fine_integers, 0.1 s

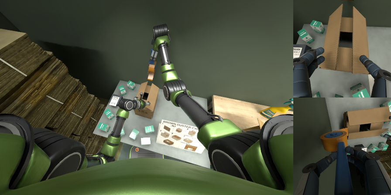R 774 -55 518, 0 19 -98, -96 28 6, 16, tips 0 -18 145, 12 15 146, -12 16 146. L 492 36 310, 63 -11 -77, -26 -96 -8, 85, tips 0 51 146, 12 -50 147, -12 -50 147. Base. Head 0 60. Camera 103 0 1041, 50 0 -87, 0 -100 0
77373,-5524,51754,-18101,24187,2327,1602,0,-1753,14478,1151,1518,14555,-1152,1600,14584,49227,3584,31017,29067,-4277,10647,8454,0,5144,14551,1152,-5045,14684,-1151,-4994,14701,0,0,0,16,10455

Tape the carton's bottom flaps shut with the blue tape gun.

77370,-5526,51895,-18074,24165,2317,101,0,404,13531,1151,-253,13841,-1151,-90,13878,49244,3606,30252,29073,-4281,10651,8492,0,5170,14550,1152,-5099,14681,-1151,-5029,14699,-3,-3,-3,16,10450
